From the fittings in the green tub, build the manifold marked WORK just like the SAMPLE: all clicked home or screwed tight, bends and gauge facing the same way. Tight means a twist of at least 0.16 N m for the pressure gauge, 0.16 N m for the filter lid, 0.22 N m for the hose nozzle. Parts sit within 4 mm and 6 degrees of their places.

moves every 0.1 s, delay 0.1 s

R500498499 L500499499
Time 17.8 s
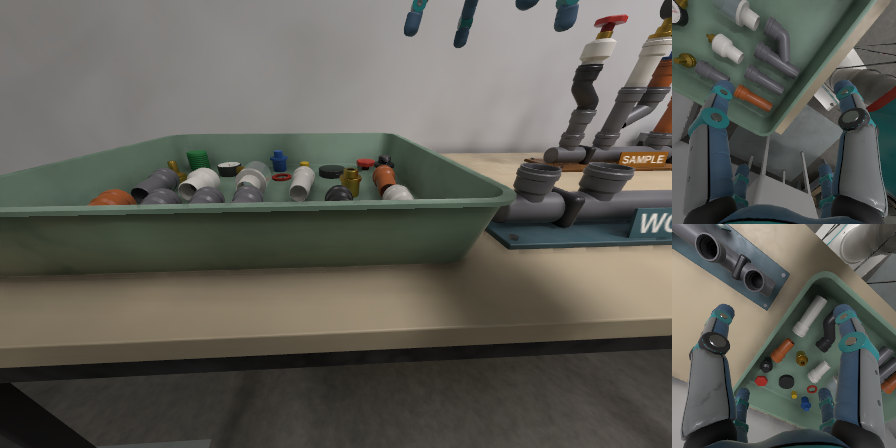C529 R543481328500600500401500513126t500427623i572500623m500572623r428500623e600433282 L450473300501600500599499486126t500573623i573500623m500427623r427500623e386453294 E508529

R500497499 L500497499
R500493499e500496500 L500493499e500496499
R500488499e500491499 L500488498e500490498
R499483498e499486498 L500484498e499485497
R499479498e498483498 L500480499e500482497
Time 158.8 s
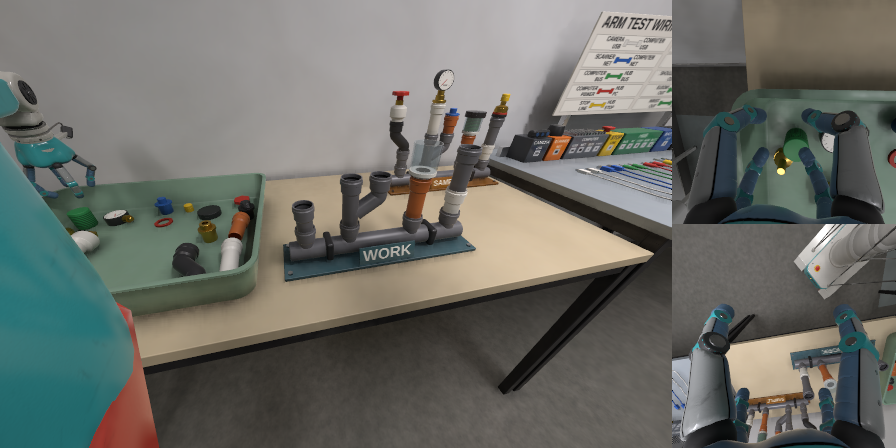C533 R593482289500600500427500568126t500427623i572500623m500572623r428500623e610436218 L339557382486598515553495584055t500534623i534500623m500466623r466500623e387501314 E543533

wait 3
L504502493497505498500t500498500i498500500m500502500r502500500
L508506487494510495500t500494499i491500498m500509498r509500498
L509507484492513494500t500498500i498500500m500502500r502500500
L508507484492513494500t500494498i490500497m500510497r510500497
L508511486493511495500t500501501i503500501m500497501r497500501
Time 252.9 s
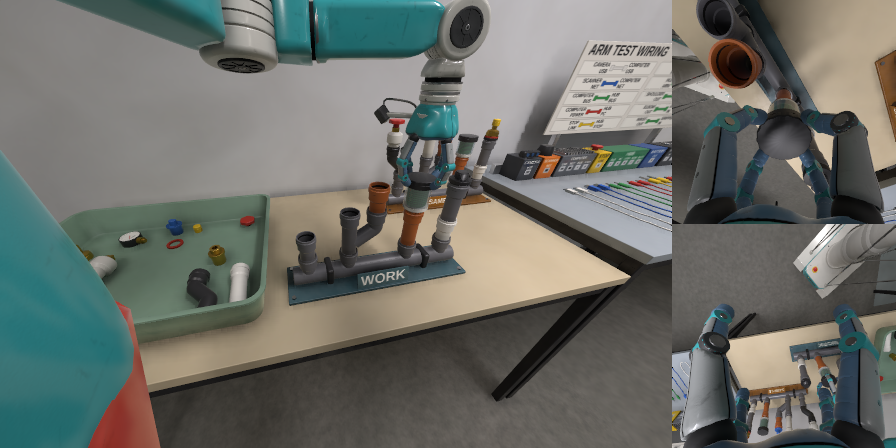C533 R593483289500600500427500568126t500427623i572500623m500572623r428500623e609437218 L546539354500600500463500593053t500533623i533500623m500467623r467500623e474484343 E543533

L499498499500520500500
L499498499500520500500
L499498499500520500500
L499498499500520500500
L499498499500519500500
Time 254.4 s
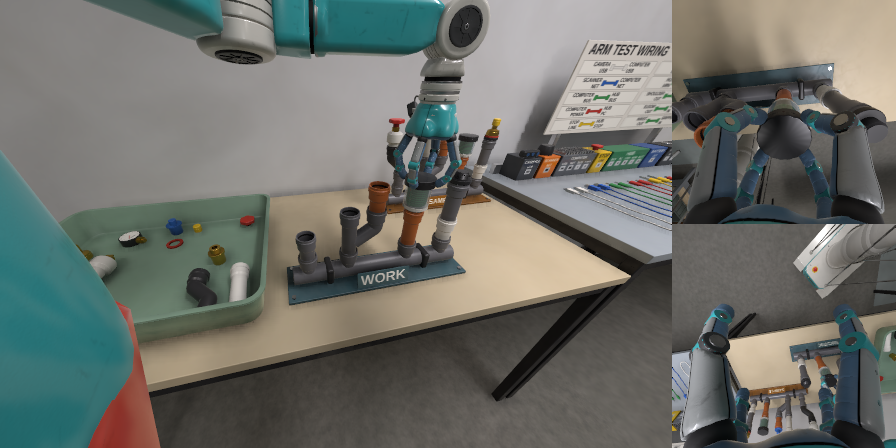C533 R593482289500600500427500568126t500427623i572500623m500572623r428500623e609437218 L546538354501600500564500577053t500533623i533500623m500467623r467500623e474482344 E543533

L499498499500520500500
L499498499500520500500
L499498499500520500500
L499498499500519500500
L499498499500519501500
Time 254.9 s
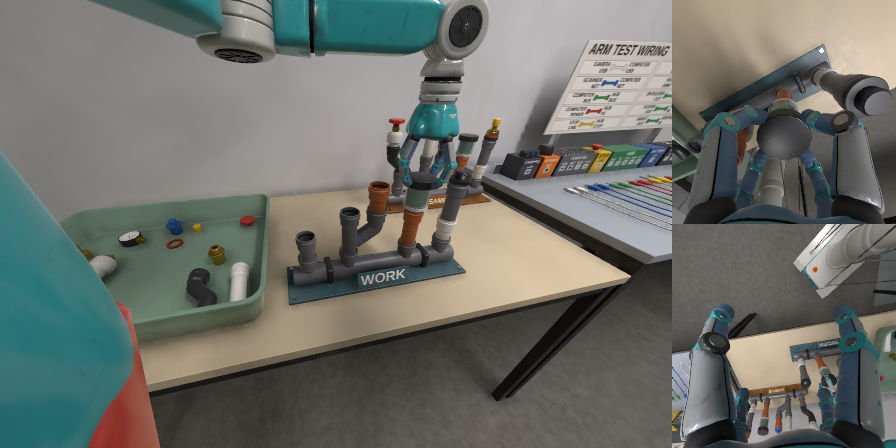C533 R593482289500600500427500568126t500427623i572500623m500572623r428500623e609437218 L546538354501600499590500544053t500533623i533500623m500467623r467500623e474481344 E543533

L499498499500515501500
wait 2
Li488501497m500512497r513501497
Lt500496499i494500499m500506499r506500499
Lt500501500i501500500m500499500r499500500
Lt500502500i501500500m500499500r498500500
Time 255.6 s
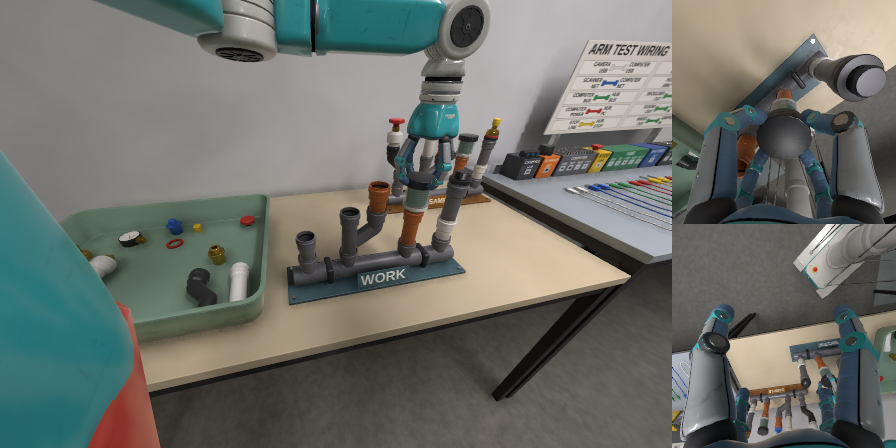C533 R593482289500600500427500568126t500427623i572500623m500572623r428500623e609437218 L546538354500600499596500529055t500534623i534500623m500466623r466500623e474481344 E543533

L499498499t500503500i503500500m500497500r497500500
Lt500503500i503500500m500496500r497500500
Lt500507500i508500500m500492500r493500500
hold
hold
hold
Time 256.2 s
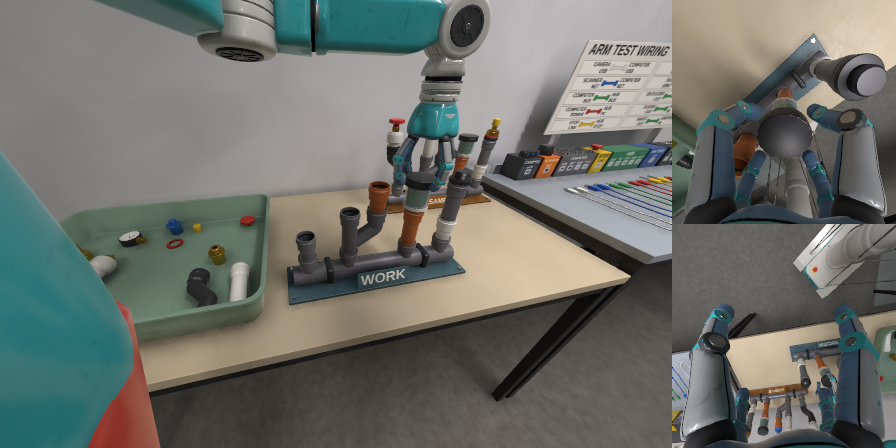C533 R593482289500600500427500568126t500427623i572500623m500572623r428500623e609437218 L546538354500600499596501529070t500542623i541500623m500459623r459500623e474481344 E543533

hold
L500498499500486499500
L499498499500465499500e499499501
L499499500500451500500
L499498500500447500500
L499499499500447500500
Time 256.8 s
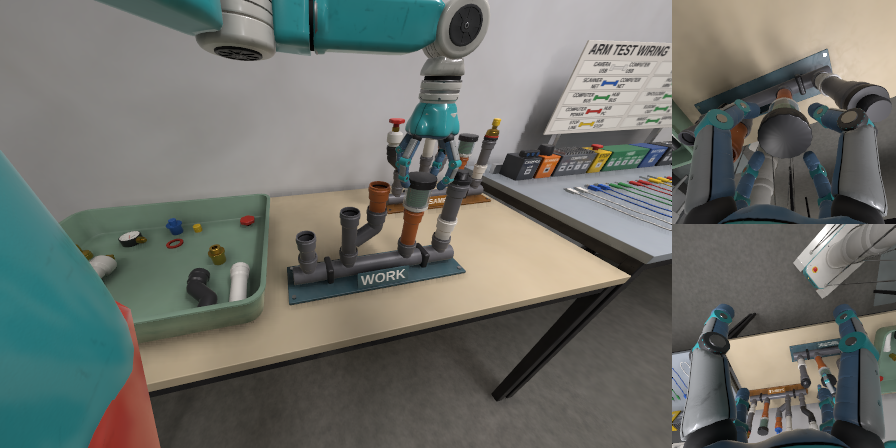C533 R593482289500600500427500568126t500427623i572500623m500572623r428500623e609437218 L546538355500600499574500567072t500542623i542500623m500458623r458500623e474481344 E543533

L499499499501446500500
L500499499501446500500
L500498499500447499500e500501500
L499498499500460499500
L499498500500482500500
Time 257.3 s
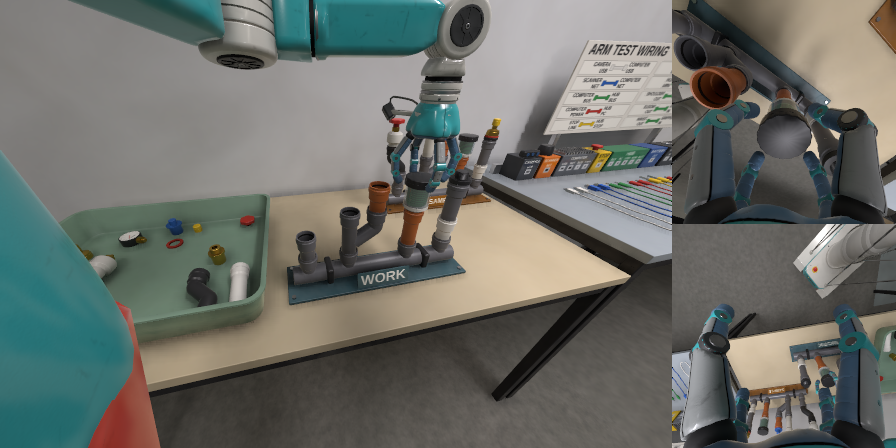C533 R593482289500600500427500568126t500427623i572500623m500572623r428500623e609437218 L546538354501600500477500597072t500542623i543500623m500458623r458500623e473483344 E543533

hold
L499499499500500500500
hold
Lt500499500i499500500m500501500r501500500
Lt500495500i495500500m500505500r505500500
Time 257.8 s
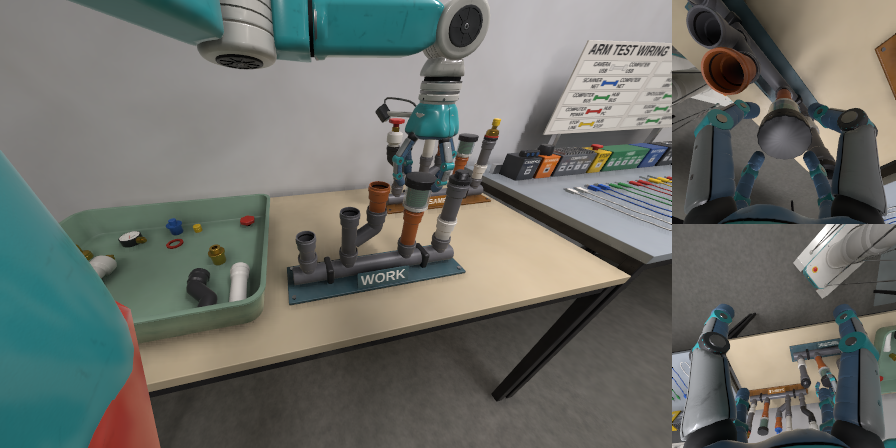C533 R593482289500600500427500568126t500427623i572500623m500572623r428500623e609437218 L546538354501600500468500595072t500542623i543500623m500458623r458500623e473483344 E543533

hold
Lt500495500i495500500m500505500r505500500
Lt500495500i495500500m500505500r505500500
Lt500495500i495500500m500505500r505500500
L500498499t500495500i495500500m500505500r505500500
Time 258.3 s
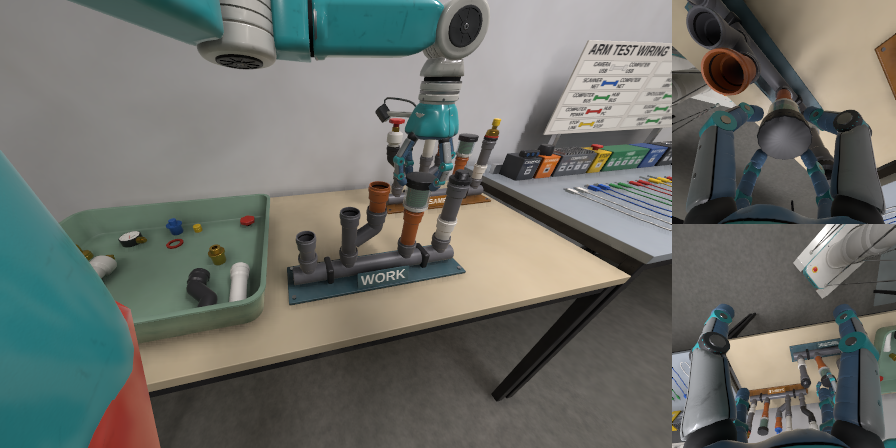C533 R593482289500600500427500568126t500427623i572500623m500572623r428500623e609437218 L546538354501600500469500595058t500535623i536500623m500464623r464500623e474483344 E543533

Lt500499500i495500500m500505500r501500500
Lt500501500i495500500m500501500
L499498499500505500500t500496499i495500499m500505499r506500499
L499498499500512500500t500491498i491500497m500510497r512500497
L500499500500518500500t500488497i487500496m500515496r516500496
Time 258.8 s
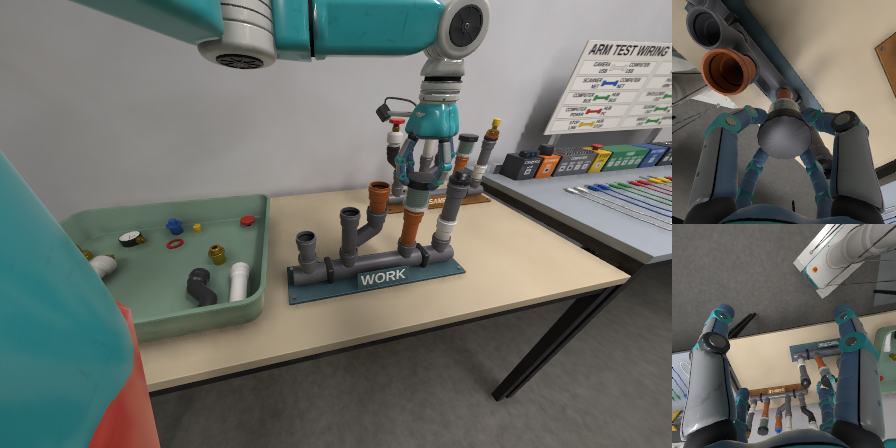C533 R593482289500600500427500568126t500427623i572500623m500572623r428500623e609437218 L546538354501600500471500596055t500535623i533500624m500466624r465500623e474483344 E543533

L500498499500520500500i487500496m500514496
L499498499500519500500t500490497
L499498499500519500500i487500496
L499498499500519500500
L499498499500520500500
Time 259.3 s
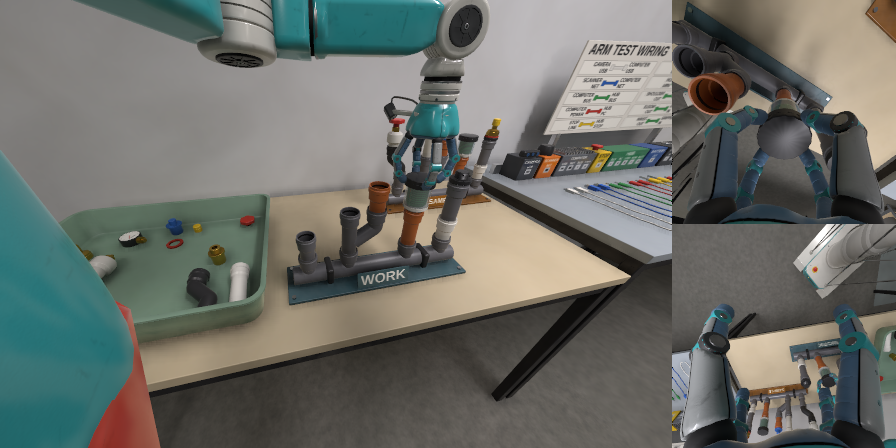C533 R593482289500600500427500568126t500427623i572500623m500572623r428500623e609437218 L546538354501600500505500600052t500533623i532500623m500467623r466500623e474482344 E543533

L499498499500520500500
L500498499500519500500
L500498499500516500500
L499498499500512500500
L499498499500508500500
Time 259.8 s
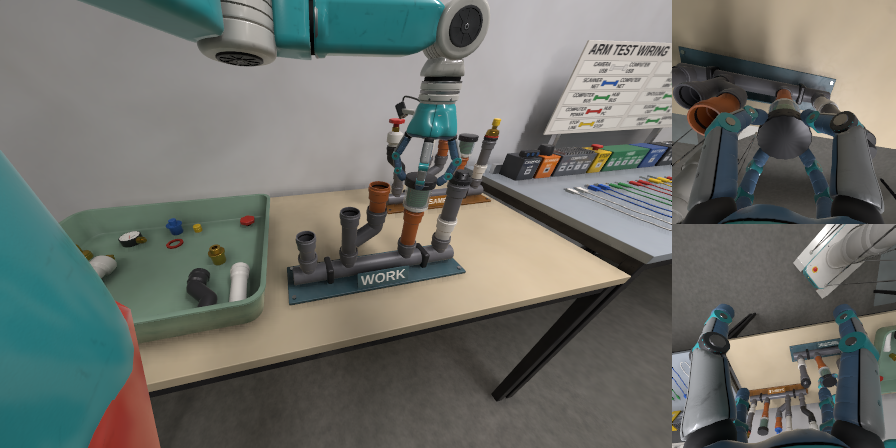C533 R593482289500600500427500568126t500427623i572500623m500572623r428500623e609437218 L546538354501600500538500592052t500533623i532500623m500467623r466500623e474482344 E543533

L499498499500507500500
L499498499500507500500
L499498499500507500500
L499498499500507500500
L499498499501508500500
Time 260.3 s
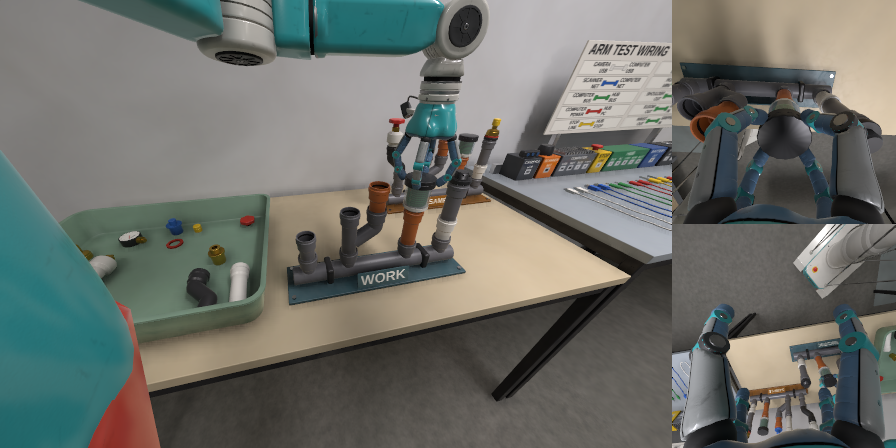C533 R593482289500600500427500568126t500427623i572500623m500572623r428500623e609437218 L546538355501600499551500586052t500533623i532500623m500467623r466500623e474482344 E543533

L499498499500498500500
hold
hold
hold
hold
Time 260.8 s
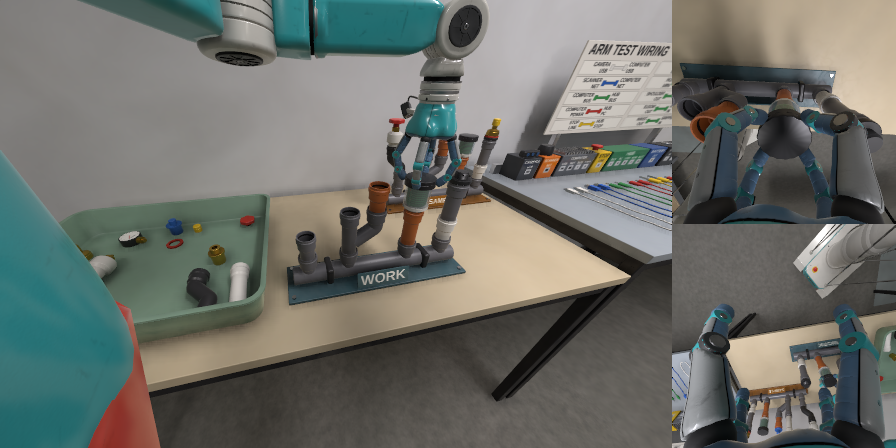C533 R593482289500600500427500568126t500427623i572500623m500572623r428500623e609437218 L546538355501600499549500587052t500533623i532500623m500467623r466500623e474482344 E543533

L499499499t500495499i493500498m500508498r508500498
Lt500499500i499500500m500501500r501500500
L499498499t500501500i501500500m500499500r499500500
L499497499t500503500i502500500m500497500r498500500
Lt500504500i504500500m500496500r497500500
L499495499t500506500i506500500m500494500r494500500
L498484501500500499500t500504500r496500500
L494473503499498498500m500497500
L481471509496493495500i502500500
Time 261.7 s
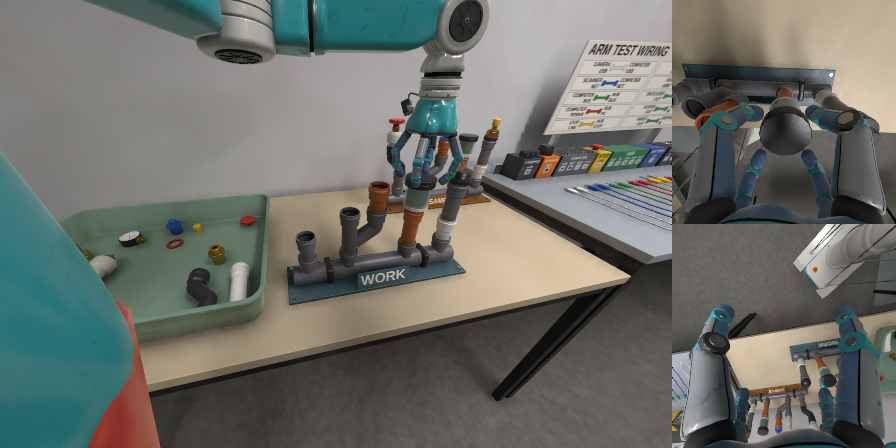C533 R593482289500600500427500568126t500427623i572500623m500572623r428500623e609437218 L546534355501600499550500587066t500540623i539500623m500460623r460500623e472479345 E543533

L466476516493489492500
L455486521493487492500
L451495521493487493500
L450502518494487495500
L449505517495487497500
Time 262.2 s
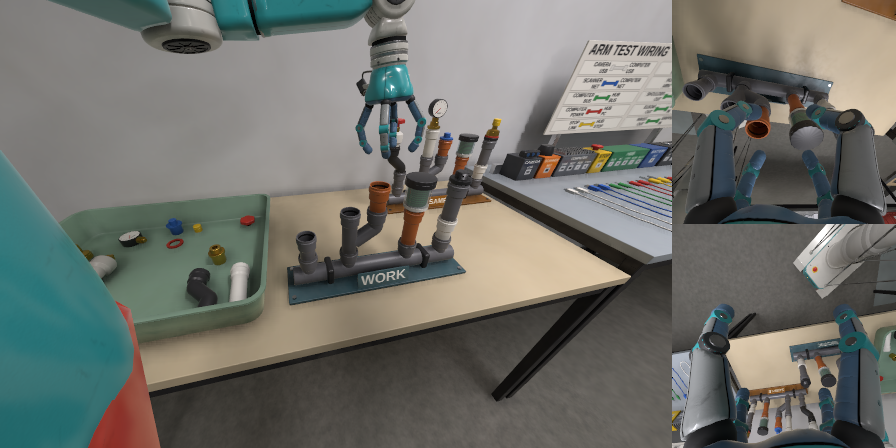C533 R593482289500600500427500568126t500427623i572500623m500572623r428500623e609437218 L528526363514599490533505594067t500540623i540500623m500460623r460500623e451479349 E543533

L448508516495487499500e455496496
L448509516495487500500e457495493
L449511514496487500500e459494491
L449511513497487501500
L448512512497487502500
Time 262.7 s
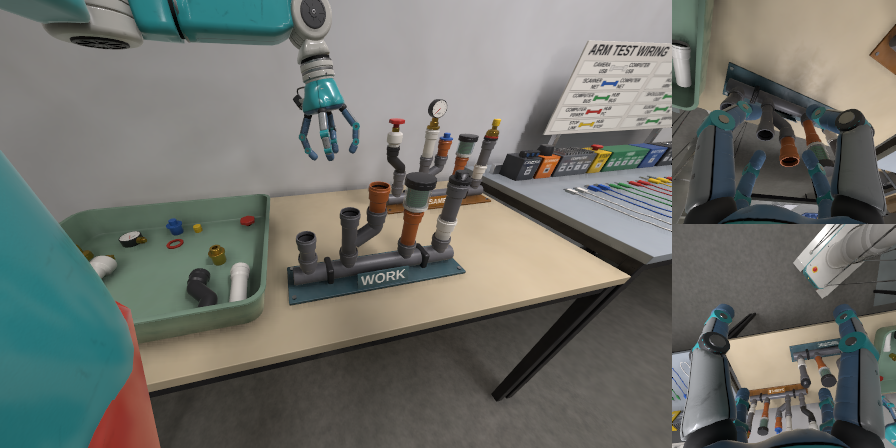C533 R593482289500600500427500568126t500427623i572500623m500572623r428500623e609437218 L501531372520597486509512599067t500540623i540500623m500460623r460500623e426477346 E543533

L449512512497487502500
L449513511498487502500
L449514510498487503500
L449514509498487503500
L449514509499487503500
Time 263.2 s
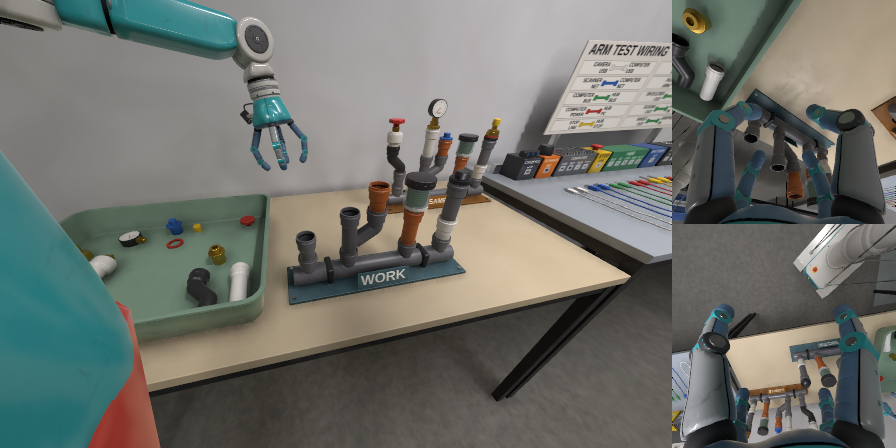C533 R593482289500600500427500568126t500427623i572500623m500572623r428500623e609437218 L473539379519597486484517597067t500540623i540500623m500460623r460500623e409473339 E543533

L449515508500487504500
L449516507500487504500
L449516507500486504500
L449515507500486504500
L449516506500486505500
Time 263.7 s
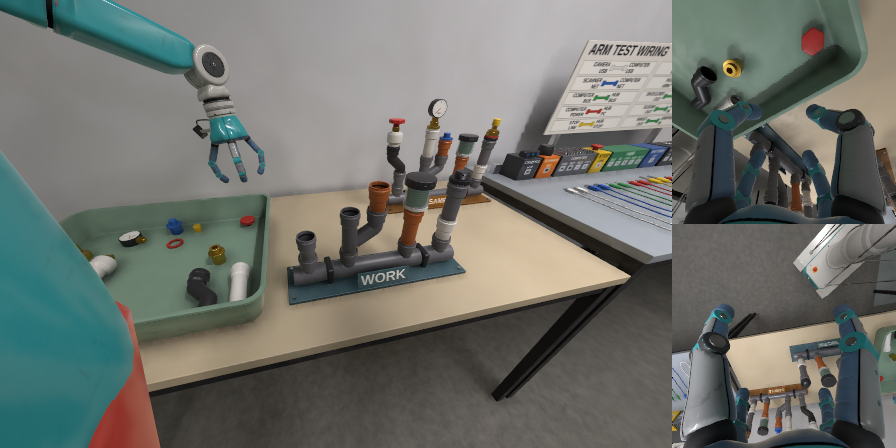C533 R593482289500600500427500568126t500427623i572500623m500572623r428500623e609437218 L446548384516598490459516590067t500540623i540500623m500460623r460500623e399469333 E543533

L450517505501486505500
L450517505501486505500
L450517505501486505500
L450518504502485505500e497504498
L450518503502485505500
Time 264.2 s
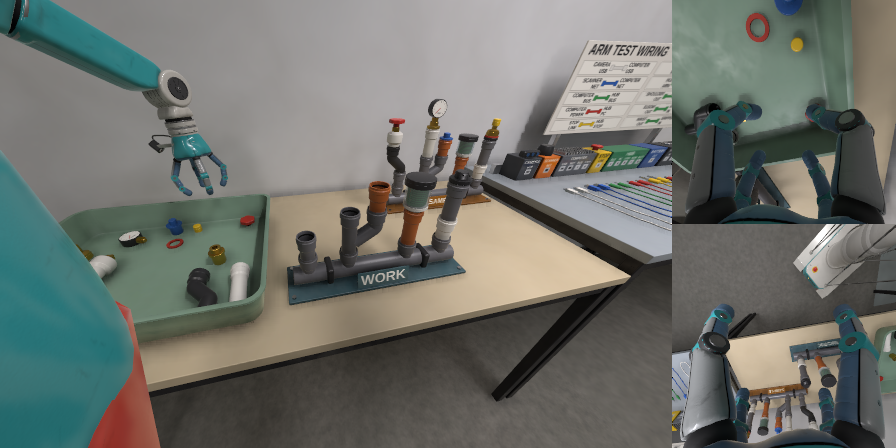C533 R593482289500600500427500568126t500427623i572500623m500572623r428500623e609437218 L419559387510599494436511576067t500540623i540500623m500460623r460500623e395469330 E543533

L451517503503485506500
L452519502503486506500
L456518502502489505500
L463517502502493503500
L472515501
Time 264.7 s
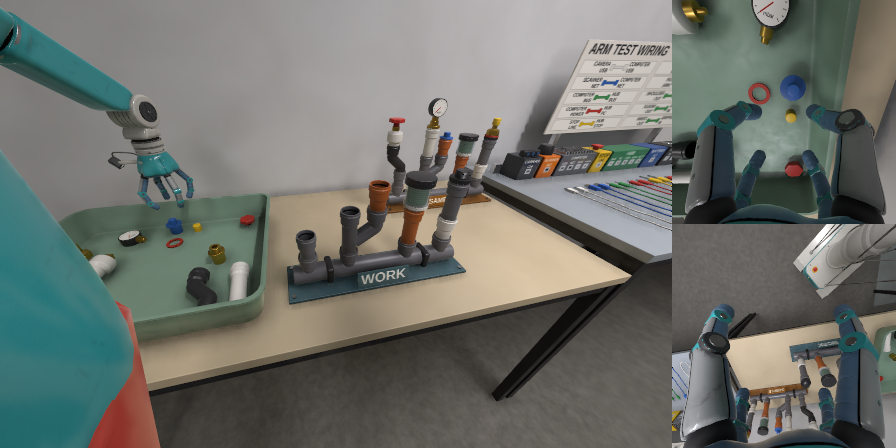C533 R593482289500600500427500568126t500427623i572500623m500572623r428500623e609437219 L393569389501600499418501557067t500540623i540500623m500460623r460500623e394475329 E543533

L480512500
L489507499500499500500
L496502500
hold
hold
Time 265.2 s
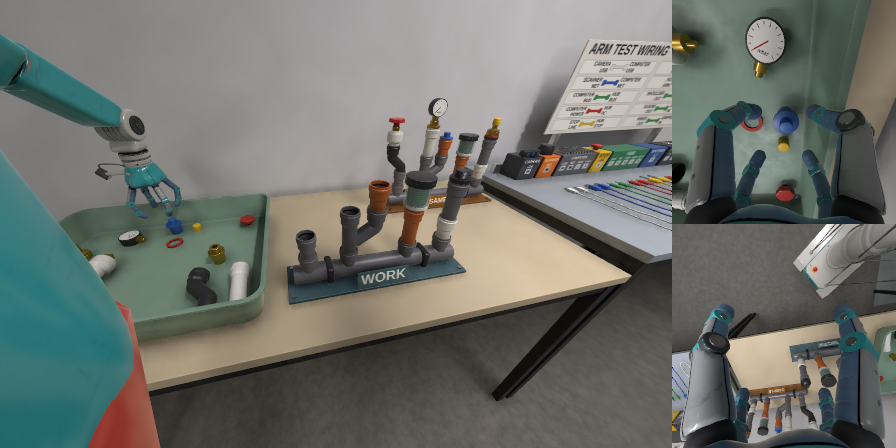C533 R593482289500600500427500568126t500427623i572500623m500572623r428500623e609437218 L383575389500600500416500554067t500540623i540500623m500460623r460500623e395483328 E543533

hold
L503504501t500491500i491500500m500509500r509500500
L507511503t500488500i488500500m500512500r512500500
L507516503t500488500i488500500m500512500r513500500
L504516503t500498499i497500499m500503499r503500499
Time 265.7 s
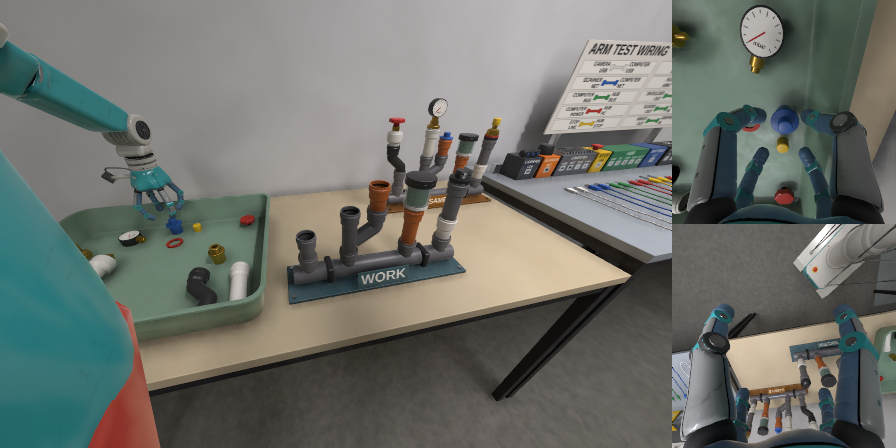C533 R593482289500600500427500568126t500427623i572500623m500572623r428500623e609437218 L385580390500600500416500554046t500529623i530500623m500470623r470500624e397488329 E543533

L502514501t500494498i492500497m500508497r508500497
L501511500t500497500i497500500m500503500r503500500
Lt500496499i495500499m500505499r506500499
Lt500495499i492500498m500508498r508500498
L499498500t500501501i501500501m500499501r499500501
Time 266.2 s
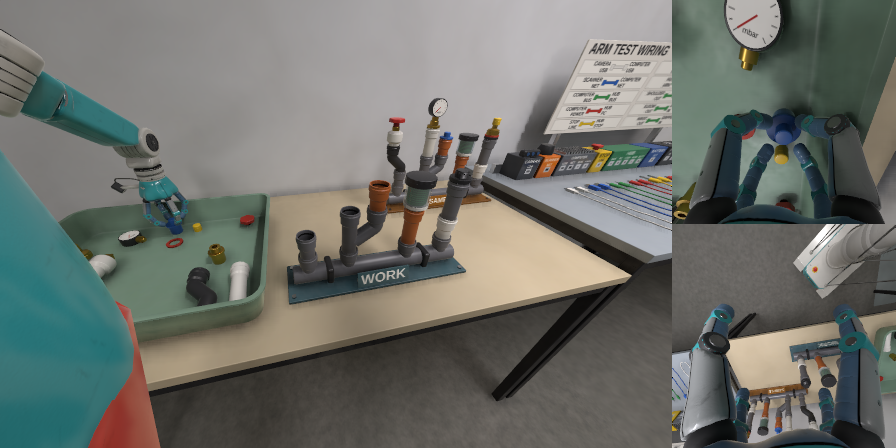C533 R593482289500600500427500568126t500427623i572500623m500572623r428500623e609437218 L386585391500600500416500554036t500525622i524500622m500475622r476500622e400494330 E543533

Lt500498500i498500500m500502500r502500500
Lt500501501i502500502m500498502r497500502
Lt500498499i497500499m500503499r503500499
Lt500501501i502500501m500499501r499500501
L500498500i501500501
L500498501t500501501r498500501
hold
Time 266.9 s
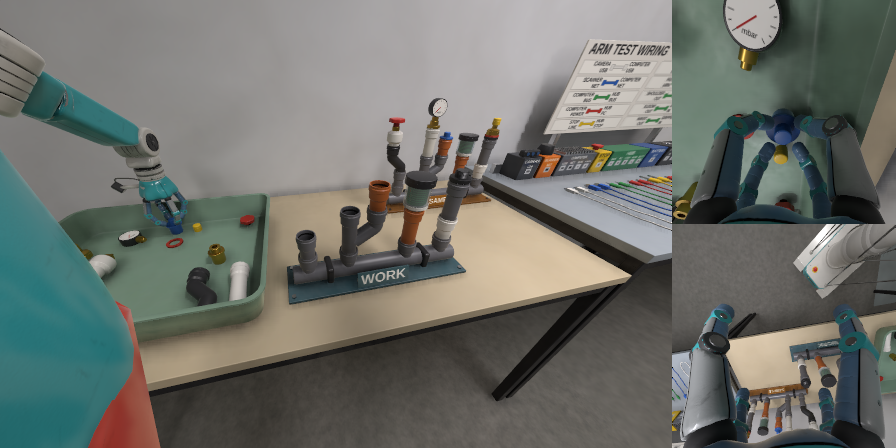C533 R593482289500600500427500568126t500427623i572500623m500572623r428500623e609437218 L386585391500600500416500554034t500524623i524500623m500477623r477500623e401494330 E543533

hold
hold
Lt500495500i494500500m500505500r505500500
hold
Lt500494500i494500500m500505500r505500500
Lt500494500i494500500m500505500r506500500
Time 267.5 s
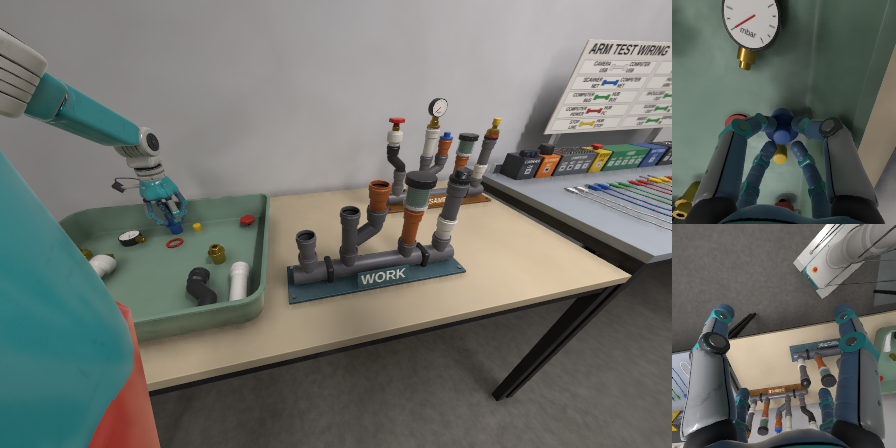C533 R593482289500600500427500568126t500427623i572500623m500572623r428500623e609437218 L386585391500600500416500554026t500520623i519500624m500480623r480500623e401494330 E543533

Lt500495500i494500500m500505500r505500500
Lt500494500i494500500m500506500r506500500
Lt500494500i493500500m500506500r506500500
Lt500495497i491500495m500507496r508500496
Lt500486491i479500486m500521487r521500487
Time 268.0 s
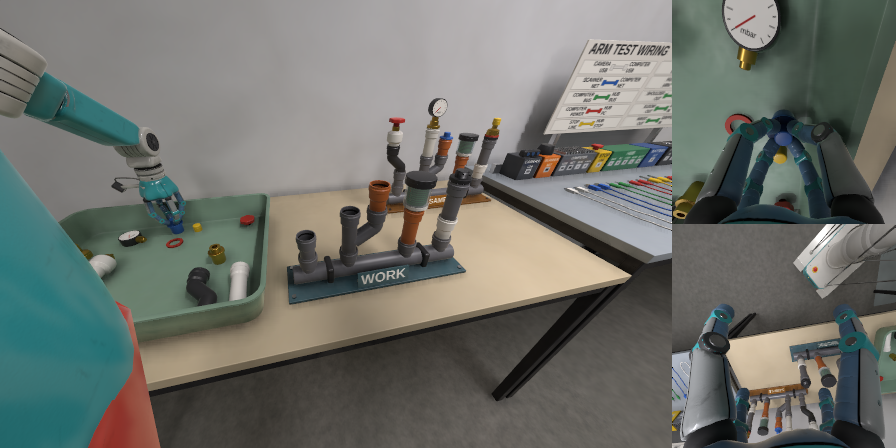C533 R593482289500600500427500568126t500427623i572500623m500572623r428500623e609437219 L386585391500600500416500554016t500514625i514500625m500484625r485500625e401494330 E543533

Lt500479484i469500475m500531476r531500476
Lt500477484i467500474m500533475r533500474
Lt500479485i468500475
Li469500476
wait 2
L499484499
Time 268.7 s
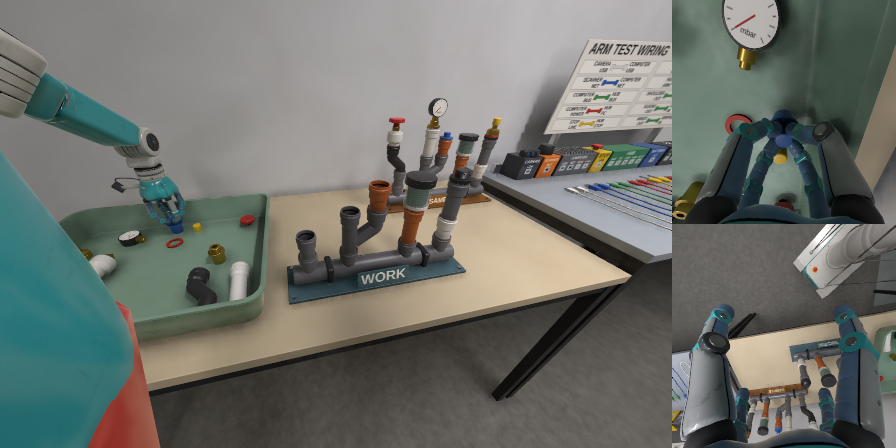C533 R593482289500600500427500568126t500427623i572500623m500572623r428500623e609437218 L386585391500600500416500554013t500512622i512500623m500486623r486500623e401494330 E543533

L501469499
L507459497500504500500
L516457495499509500500e487455497
L525458493499513500500e491454497
L533462491499517499500e495458496
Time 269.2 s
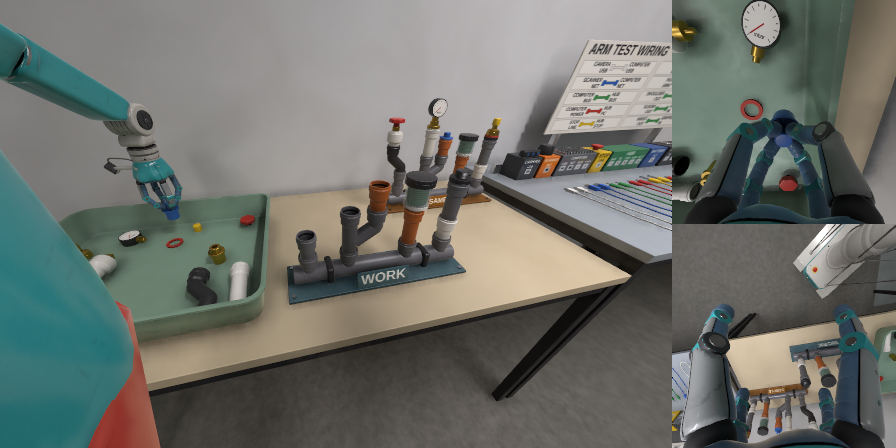C533 R593482289500600500427500568126t500427623i572500623m500572623r428500623e609437219 L389570390500600500419500559013t500512622i512500623m500486623r486500623e394478329 E543533

L538465489499519499500e499462497
L540465488500519499500e500467497
L542468487500518499500
L544471487499518499500
L545472487499518499500
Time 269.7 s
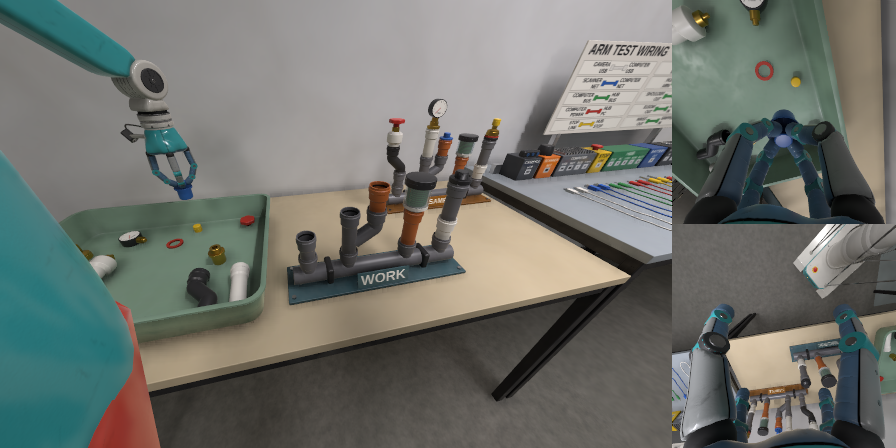C533 R593482289500600500427500568126t500427623i572500623m500572623r428500623e609437219 L410552385500600500443500582013t500512622i512500623m500486623r486500623e393458326 E543533

L546474486500518499500
L547475486500518499500
L547477486500518500500
L548479486500518500500t500480487i469499477m499533475r533499474
L549480486500519499500
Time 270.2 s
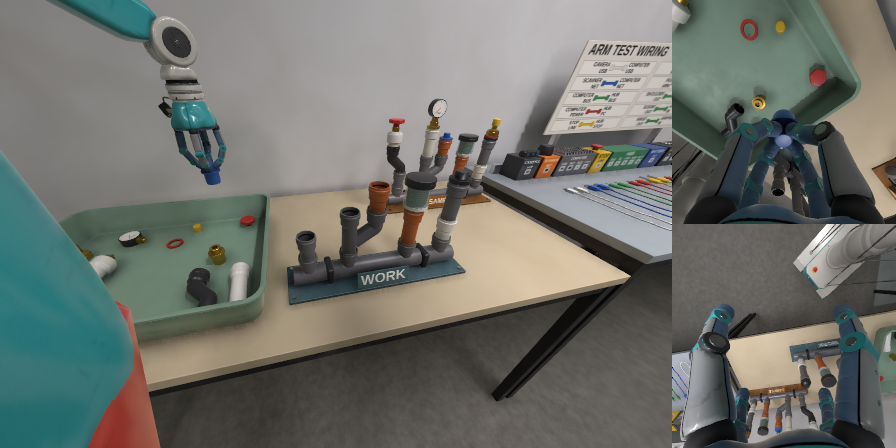C533 R593482289500600500427500568126t500427623i572500623m500572623r428500623e609437219 L438537377500600500477500597013t500512622i512500623m500486623r486500623e395454327 E543533

L549481485500519499500
L549482485500518500500i469499477m499533475r533499474
L549484485500518500500i469499477m499533475r533499474
L550485485500518500500i469499477m499533475r533499474e524521520
L550486484500518500500i469499477m499533475r533499474e529521521
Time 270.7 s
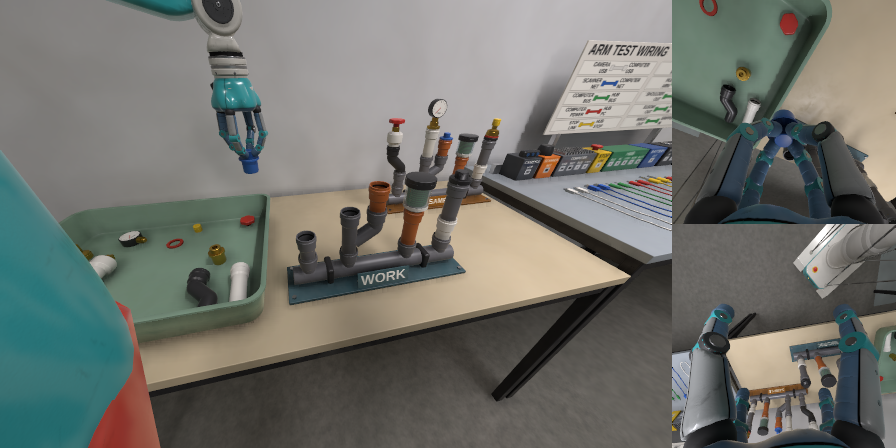C533 R593482289500600500427500568126t500427623i572500623m500572623r428500623e609437219 L462529370501600500509500600013t500512622i512500623m500486623r486500623e400462333 E543533

L550487484500518500500i469499477m499533475r533499474
L550489484500519500500i469498477m499533475r533499474
L550490484500519500500i469498477m499533474r533499473
L551491484500518500500i469498477m499533474r533498473
L551492483500518500500i469498477m499533474r533498473
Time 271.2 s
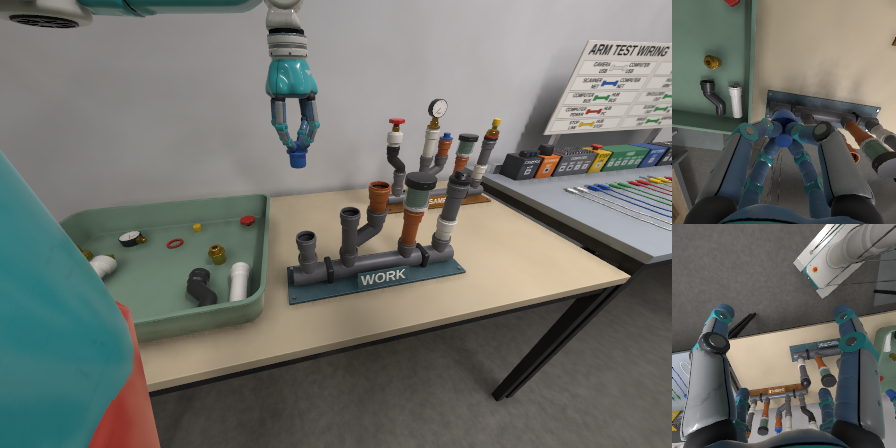C533 R593482289500600500427500568126t500427623i572500623m500572623r428500623e609437218 L489524361500600500542500591013t500512622i512500623m500486623r486500623e419474344 E543533

L550494483500519500500i469498477m499533474r532498474
L549495484501519500500i469498477m499533474r532498474
L545498485501515500500i469498477m499533474r533498474
L539501487500511500500i469498477m499533474r533498474
L528504490500506499500i469498477m499533474r533498474
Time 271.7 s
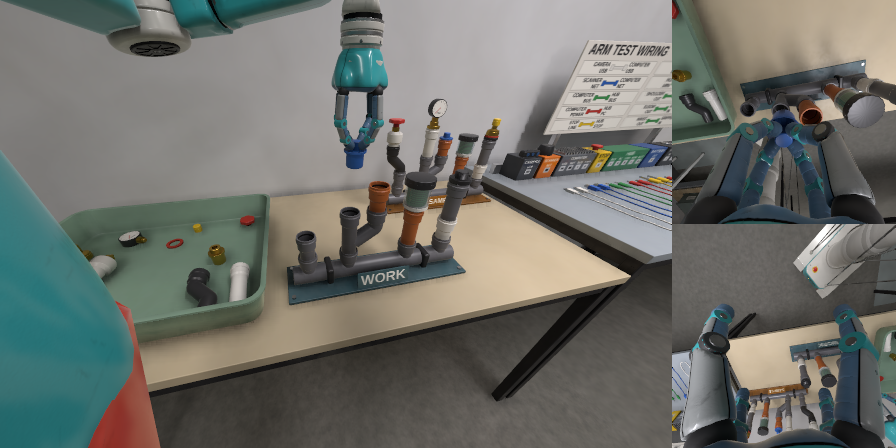C533 R593482289500600500427500568126t500427623i572500623m500572623r428500623e609437218 L516522353499600500570500572013t500512622i512500623m500486623r486500623e445479349 E543533

L517507493i469498477m499533474r533498474
L508505496i469498477m499533474r533498474
L503501498500500500500i469498477m499533474r533498474
Li469498477m499533474r533498474
Li470498477m499533474r533498474
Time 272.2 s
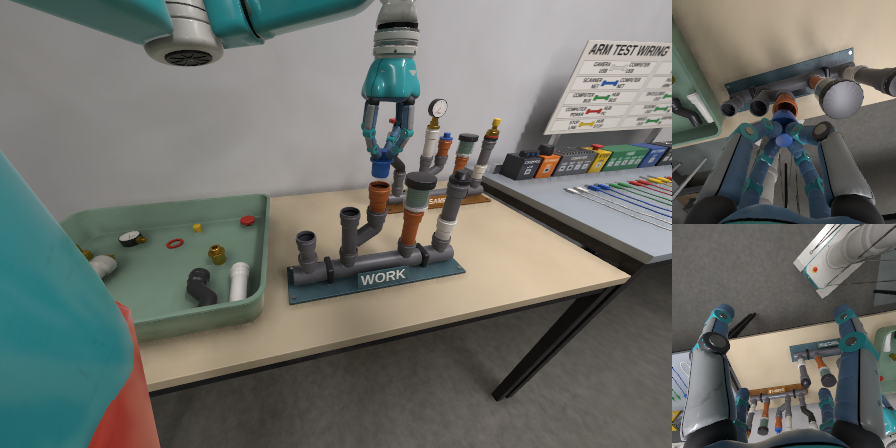C533 R593482289500600500427500568126t500427623i572500623m500572623r428500623e609437218 L525524350500600500573500568013t500512622i512500623m500486623r486500623e454482348 E543533

Li470498477m499533474r533498474
Li470498477m499533474r533498474
Li470498477m499533473r533498473
Li470498477m499533473r533498473
L499499499i470498477m499533474r533498473
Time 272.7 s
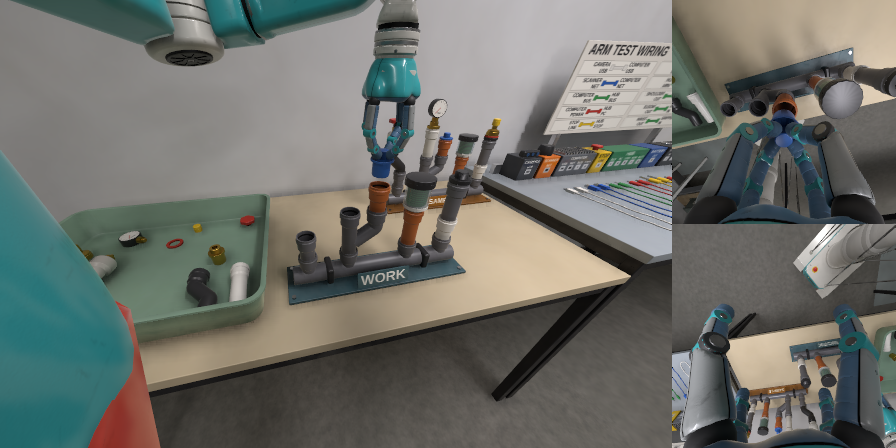C533 R593482289500600500427500568126t500427623i572500623m500572623r428500623e609437218 L526524350500600500573500568013t500512622i512500623m500486623r486500623e454482348 E543533

Li470498477m499532474r533498473
L499499499i470497477m498533474r533498473
Li470497477m498533474r533498473
Li470497477m498533474r533498473
Lt500481487i470497477m498533474r533498473
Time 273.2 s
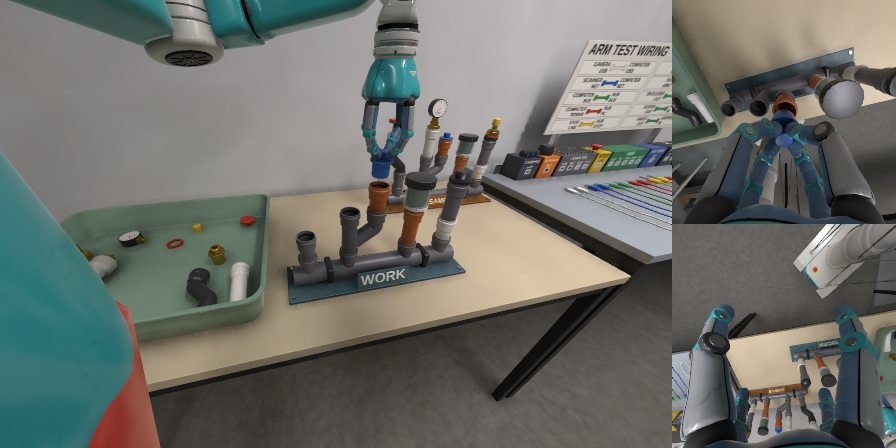C533 R593482289500600500427500568126t500427623i572500623m500572623r428500623e609437218 L525524350500600500573500568013t500512622i512500623m500486623r486500623e453482348 E543533

L499500499i470497477m498533474r533498473
L500502499500500501500i470497477m498533474r533498473
L500503500500500502500i470497477m498533474r533498473
L500503500i470497478m498533474r533497473
L500503500500500501500i470497478m498533474r533497473
L500504500500500501500i470497478m498533474r533497473
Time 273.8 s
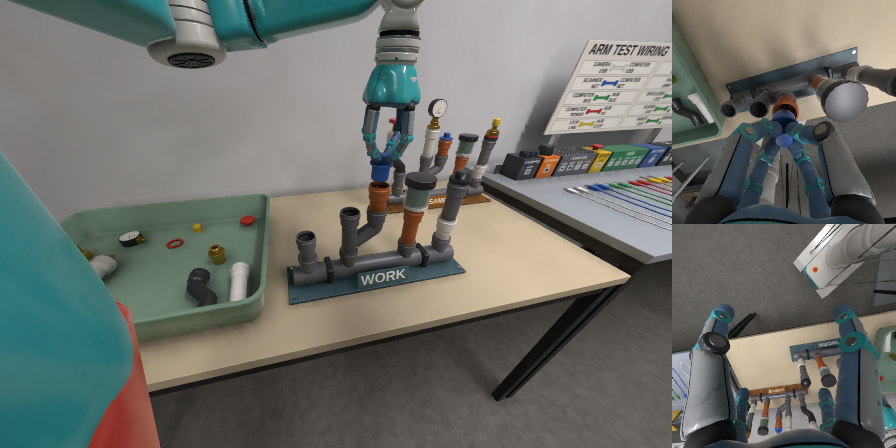C533 R593482289500600500427500568126t500427623i572500623m500572623r428500623e609437218 L526526350498600500573501568013t500512622i512500623m500486623r486500623e454483348 E543533

L500504500500500501500t499481488i470497478m498533474r533497473
L500504499i470497478m498533474r533497473
L499504499i470497478m498533474r533497473
L499504499i470497478m498533474r533497473
L499503499i470497478m498533474r533497473
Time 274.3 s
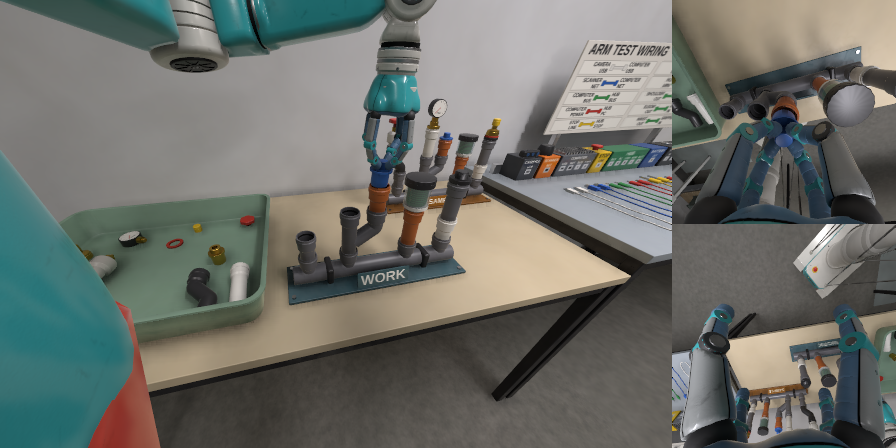C533 R593482289500600500427500568126t500427623i572500623m500572623r428500623e609437218 L526529350497600500573503568013t500512622i512500623m500486623r486500623e455484348 E543533

L499504499i470497478m498533473r533497473
L499505499i470497478m498533473r533497473
L499505499i470497478m498533473r533497473
L499504499i470497478m498533473r533497473
L499504499i470497478m498533473r533497473
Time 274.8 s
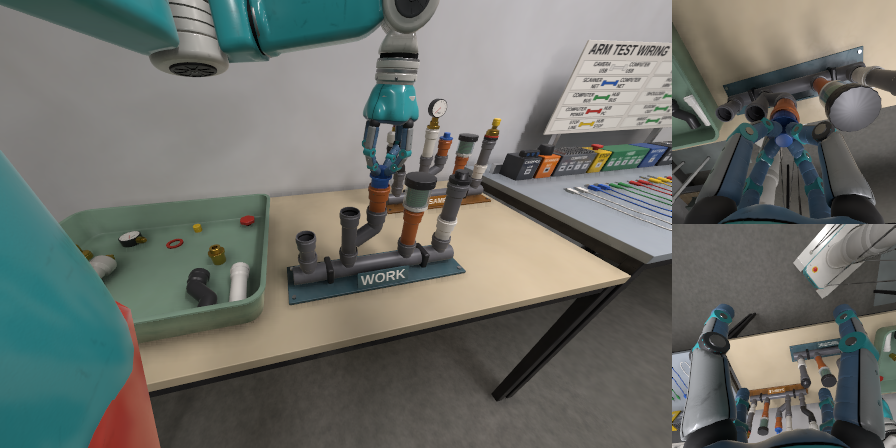C533 R593482289500600500427500568126t500427623i572500623m500572623r428500623e609437218 L526532350497600500573502568013t500512622i512500623m500486623r486500623e455485347 E543533

L498504499i470497478m498533473r533497473
L498504499i470497478m498533473r533497473
L499504499i470497478m498533473r533497473
L499504499i470497478m498533473r533497473
L499503499i470497478m498533473r533497472
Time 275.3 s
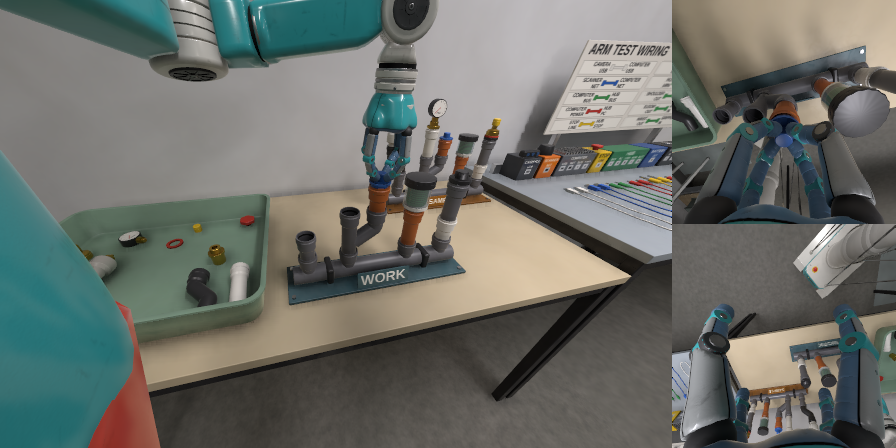C533 R593482289500600500427500568126t500427623i572500623m500572623r428500623e609437218 L526535350497600500573502568013t500512622i512500623m500486623r486500623e455486347 E543533

L499503499i470497478m498533473r533497472
L498504499i470497478m498533474r533497473
L498504499i470497478m498533474r533497473
L499505498i470497478m498533474r533497473
L499507498i470497478m498533474r533497473
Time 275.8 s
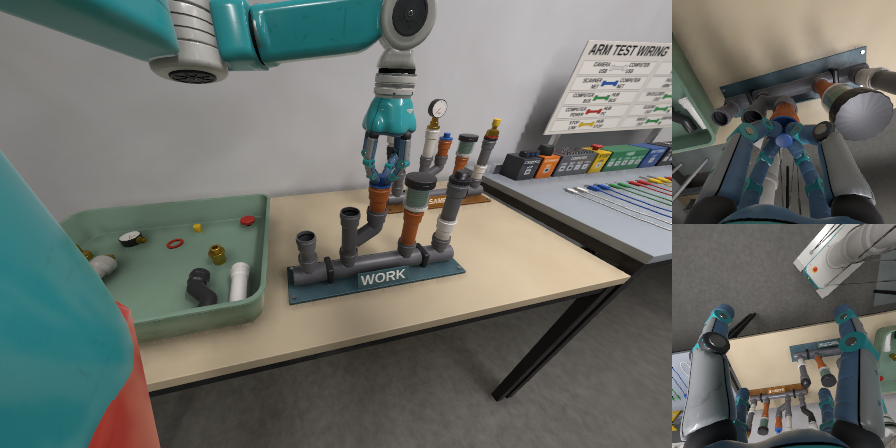C533 R593482289500600500427500568126t500427623i572500623m500572623r428500623e609437219 L526536350497600500573502568013t500512622i513500623m500486622r487500622e455487347 E543533

L498508498i470497478m498533474r533497474
L498509498i470497478m498533474r532497474
L498511498t500479485i468500475m500531476r531500476
L500499500500500500500
R500499501 L499499499
hold
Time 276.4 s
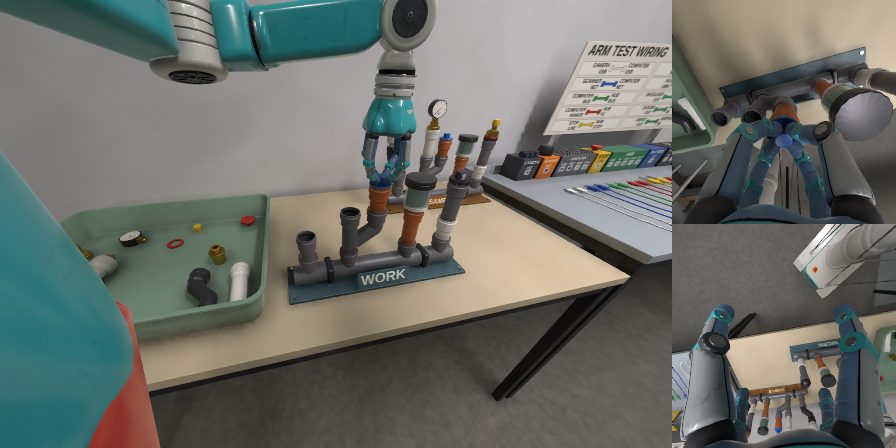C533 R593482289500600500427500568126t500427623i572500623m500572623r428500623e609437219 L526536351498600500573502568013t500512622i512500623m500486622r486500622e455487347 E543533

hold
hold
hold
L499500498500500501500
L499499498
L499498498
